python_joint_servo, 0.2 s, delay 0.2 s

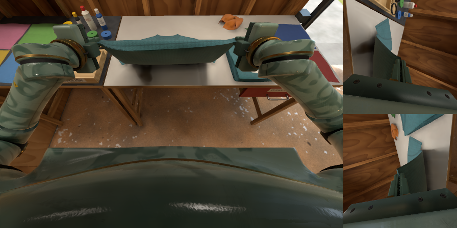R joints 39 48 -38 141 44 -104 0, 491 -222 1132, 90 1 -43, -43 1 -90, 3. L joints 28 46 -25 142 42 -100 -10, 486 246 1133, 91 -1 -41, 41 1 91, 3. Torso joints 387. Base. Head 0 66. Camera 109 0 1401, 41 0 -91, 0 -100 0
right.servo_j([0.676, 0.833, -0.666, 2.456, 0.761, -1.823, 0.002])
right.gripper.move(0.003)
left.servo_j([0.486, 0.800, -0.437, 2.480, 0.737, -1.748, -0.170])
left.gripper.move(0.003)
torso.move(0.387)
base.move(0.000, 0.000, 0.000)
head.move(-0.001, 1.151)

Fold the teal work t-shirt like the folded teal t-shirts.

right.servo_j([0.864, 0.777, -0.582, 2.471, 1.072, -2.072, 0.063])
right.gripper.move(0.002)
left.servo_j([0.707, 0.760, -0.386, 2.495, 1.046, -2.019, -0.088])
